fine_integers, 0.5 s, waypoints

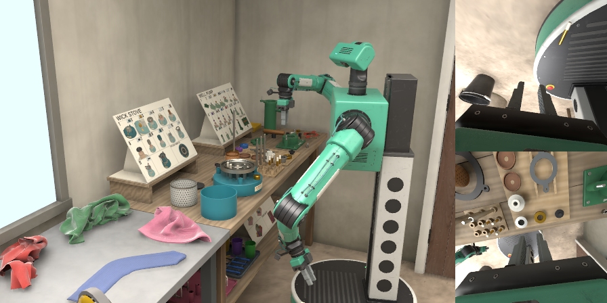R 363 -331 989, -1 1 -100, -29 -96 -1, 22. L 202 245 452, -48 18 -86, -34 -94 0, 28. Base. Camera 256 2037 1570, 16 -94 -30, -99 -17 0
36337,-33115,98928,-31009,4635,121,2200,20151,24513,45233,-28960,5099,7941,2769,0,0,0

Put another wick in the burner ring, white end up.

36331,-33160,98904,-31000,4633,125,2200,22593,15839,33603,-27800,4877,10604,2769,5,-4,1
